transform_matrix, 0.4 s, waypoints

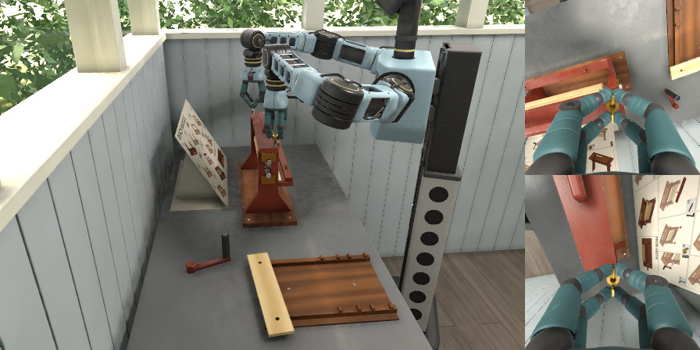R 551 -33 283, 0 0 -100, 98 22 0, 0, tips 19 -5 129, 19 8 130, -19 7 130, -19 -7 130. L 385 258 283, 1 0 -100, -12 99 0, 0, tips 19 7 130, 19 -7 130, -19 -7 131, -19 7 131. Base. Camera 79 1365 705, 27 -86 -44, -95 -30 0
right matrix: -0.215 0.977 0.000 0.551 0.977 0.215 -0.002 -0.033 -0.002 -0.001 -1.000 0.283; gripper: 0.000; thumb: 0.019 -0.005 0.129; index: 0.019 0.008 0.130; middle: -0.019 0.007 0.130; ring: -0.019 -0.007 0.130
left matrix: -0.993 -0.116 0.005 0.385 -0.116 0.993 -0.001 0.258 -0.005 -0.002 -1.000 0.283; gripper: 0.000; thumb: 0.019 0.007 0.130; index: 0.019 -0.007 0.130; middle: -0.019 -0.007 0.131; ring: -0.019 0.007 0.131
base: 0.000 0.000 0.000

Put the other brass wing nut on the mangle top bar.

right matrix: -0.483 0.875 -0.002 0.550 0.875 0.483 0.001 -0.032 0.002 -0.002 -1.000 0.279; thumb: 0.019 0.020 0.112; index: 0.019 -0.031 0.097; middle: -0.019 -0.032 0.096; ring: -0.019 0.033 0.096
left matrix: -0.951 -0.309 0.002 0.385 -0.309 0.951 -0.002 0.258 -0.001 -0.003 -1.000 0.278; thumb: 0.019 -0.016 0.116; index: 0.019 0.032 0.097; middle: -0.019 0.034 0.094; ring: -0.019 -0.034 0.095
